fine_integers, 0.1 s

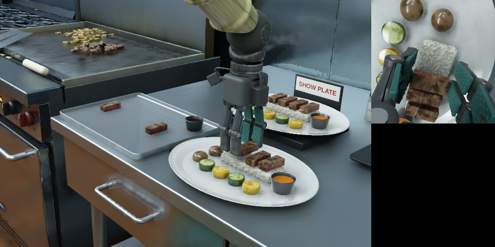R 907 -477 59, 0 0 -100, 100 5 0, 54. Camera 242 -1113 458, 58 72 -37, 78 -62 2
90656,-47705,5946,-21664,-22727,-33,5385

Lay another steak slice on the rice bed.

90627,-47676,4943,-21683,-22741,-58,5204
